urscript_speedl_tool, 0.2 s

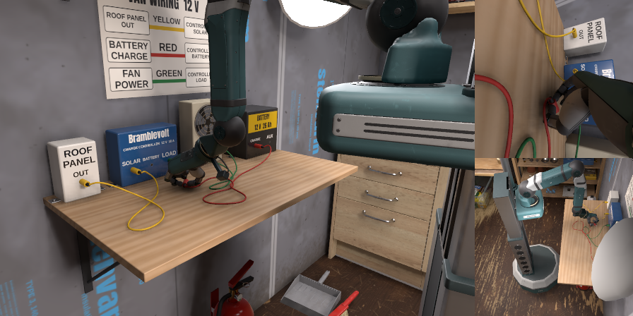R -140 319 856, -4 83 56, -100 -5 0, 3, tips 18 33 106, 19 59 108, 6 43 71. Base. Camera 322, 0 27 96, 100 -1 0

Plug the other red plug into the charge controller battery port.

speedl(in_tool([-0.043, 0.005, -0.064, 0.00, 0.00, 0.00]), a=5)
rq_move(255)
set_thumb([0.000, 0.000, 0.000])
set_index([0.000, 0.000, 0.000])
set_middle([0.000, 0.000, -0.006])
set_base([0.000, 0.000, 0.00])
